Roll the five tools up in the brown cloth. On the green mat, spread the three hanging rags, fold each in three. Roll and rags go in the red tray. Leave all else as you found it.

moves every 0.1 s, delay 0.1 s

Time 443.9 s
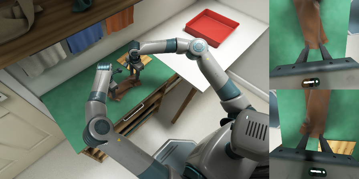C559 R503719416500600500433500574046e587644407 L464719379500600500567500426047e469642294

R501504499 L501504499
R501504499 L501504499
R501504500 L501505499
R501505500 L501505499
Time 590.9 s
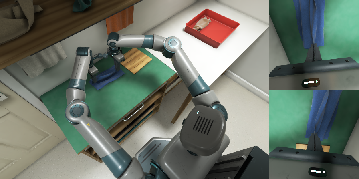C559 R472715430500600499433500574002e556651418 L433715403500600501567501426003e440658318

hold
R501499499
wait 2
R501500499 L501500497
R502502498 L502501496
R502504497 L504502494e498500499
R503505497 L506503493e497500498
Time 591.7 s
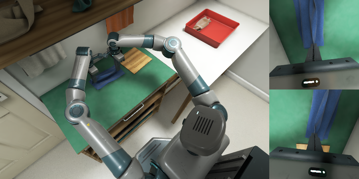C559 R472715430500600499433500574002e557651418 L434715403500600501567501426003e440657318

R503506497 L507504492e496500497
R504506497 L506504492
R503507496 L505505493
R503506497 L505505494499500499500
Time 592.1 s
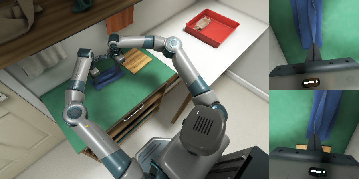C559 R473717429500600500433500574002e558652419 L436716401499600501567501426003e438657315

R502506498 L504506496
R502505499 L502506497
R501505499 L501505498500500500500
R500504500501500500500 L500505499
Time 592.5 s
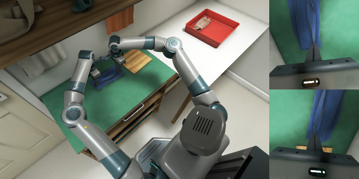C559 R473720429500600499433500574002e558653420 L437719400500600500567500426003e437658314

R499503501 L499504501
R498502501 L497504502
R497502502 L497504503
R497503503 L497503503
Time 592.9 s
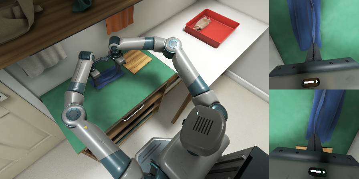C559 R473721429500600500433500574002e558654420 L436720400500600500567500426003e437659315

R497503503 L497503503
R498503503 L497503503
R497502503 L497503504
R497500503 L496502504
